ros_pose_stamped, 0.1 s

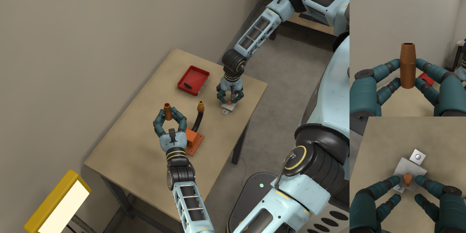R 404 -163 836, -1 0 -100, 87 49 -1, 24, tips 18 -20 131, 19 20 131, -19 20 131, -19 -20 131. L 500 140 1048, 64 -77 0, -77 -64 0, 19, tips 19 18 130, 19 -17 130, -19 -17 130, -19 18 130. Base. Camera 162 584 1904, 31 -44 -84, -86 -50 -6
right_pose: {position: {x: 0.4038, y: -0.1628, z: 0.8364}, orientation: {x: -0.506, y: -0.863, z: 0.003, w: 0.003}}
right_gripper: {position: 0.0236}
right_thumb: {thumb_x: 0.0183, thumb_y: -0.0199, thumb_z: 0.1309}
right_index: {index_x: 0.0186, index_y: 0.0199, index_z: 0.1309}
right_middle: {middle_x: -0.0186, middle_y: 0.0198, middle_z: 0.1310}
right_ring: {ring_x: -0.0186, ring_y: -0.0199, ring_z: 0.1311}
left_pose: {position: {x: 0.4996, y: 0.1404, z: 1.0476}, orientation: {x: 0.640, y: -0.300, z: 0.639, w: 0.303}}
left_gripper: {position: 0.0191}
left_thumb: {thumb_x: 0.0193, thumb_y: 0.0179, thumb_z: 0.1302}
left_index: {index_x: 0.0186, index_y: -0.0174, index_z: 0.1302}
left_middle: {middle_x: -0.0186, middle_y: -0.0174, middle_z: 0.1301}
left_ring: {ring_x: -0.0186, ring_y: 0.0177, ring_z: 0.1303}
base: {forward: 0.0000, left: 0.0000, turn_left: 0.000}

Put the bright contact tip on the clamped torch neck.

right_pose: {position: {x: 0.4035, y: -0.1629, z: 0.8327}, orientation: {x: -0.505, y: -0.863, z: 0.002, w: 0.002}}
right_gripper: {position: 0.0239}
right_middle: {middle_x: -0.0186, middle_y: 0.0194, middle_z: 0.1309}
right_ring: {ring_x: -0.0186, ring_y: -0.0199, ring_z: 0.1312}
left_pose: {position: {x: 0.4994, y: 0.1402, z: 1.0479}, orientation: {x: 0.640, y: -0.301, z: 0.639, w: 0.303}}
left_gripper: {position: 0.0042}
left_thumb: {thumb_x: 0.0195, thumb_y: -0.0072, thumb_z: 0.1190}
left_index: {index_x: 0.0176, index_y: 0.0226, index_z: 0.1021}
left_middle: {middle_x: -0.0196, middle_y: 0.0235, middle_z: 0.1002}
left_ring: {ring_x: -0.0196, ring_y: -0.0225, ring_z: 0.1033}
base: {forward: -0.0001, left: -0.0001, turn_left: 0.000}
